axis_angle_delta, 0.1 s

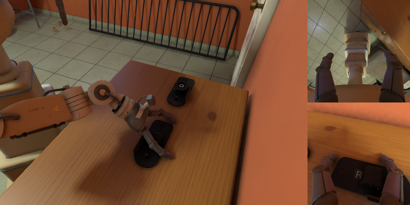R 490 -479 12, 69 -43 -58, -53 -85 0, 116, tips 0 -67 146, 0 66 147. L 281 -36 240, 0 0 -100, 0 -100 0, 126, tips 0 75 146, 0 -74 147. Camera 307 -800 509, 27 66 -70, 93 -36 1

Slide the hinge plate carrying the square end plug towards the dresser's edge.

right position: -0.3 0.0 -0.5; rotation: 0.52 0.85 -0.03 0.7; gripper: 11.3; thumb: 0.0 0.1 0.0; index: 0.0 -0.2 0.0
left position: 0.0 0.0 0.0
